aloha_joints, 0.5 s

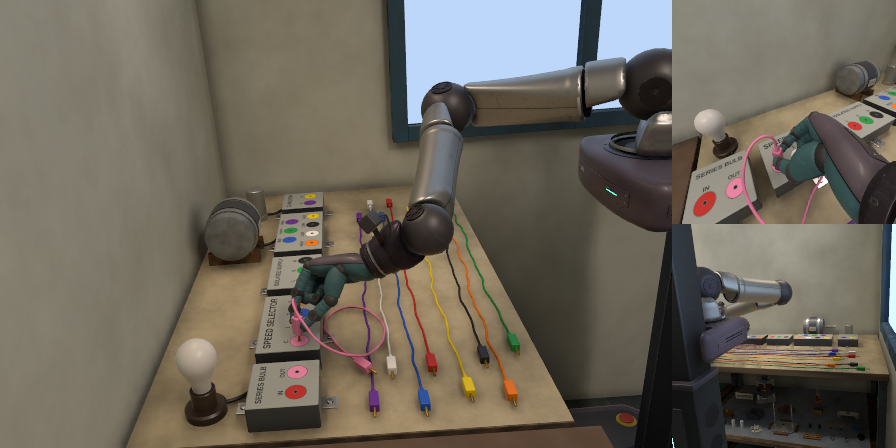R joints 27 98 72 98 17 -73 -29, 665 181 77, 55 42 -72, 70 -71 12, 1, tips 16 35 124, 16 58 125, 6 45 62, -10 43 56, -22 42 51. Torso joints 716. Base. Camera 600 985 580, 0 -92 -40, -100 3 -8
[0.468, 1.710, 1.262, 1.704, 0.294, -1.275, -0.498, 0.01, 0.016, 0.035, 0.124, 0.016, 0.058, 0.125, 0.006, 0.045, 0.062, -0.010, 0.043, 0.056, -0.022, 0.042, 0.051, 0.716, 0.000, 0.000, 0.000]

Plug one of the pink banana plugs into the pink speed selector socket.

[0.344, 1.653, 1.306, 1.568, 0.592, -1.394, -0.754, 0.00, 0.019, 0.068, 0.108, 0.023, 0.026, 0.107, 0.006, 0.045, 0.062, -0.010, 0.043, 0.056, -0.021, 0.041, 0.052, 0.717, 0.000, 0.000, 0.000]
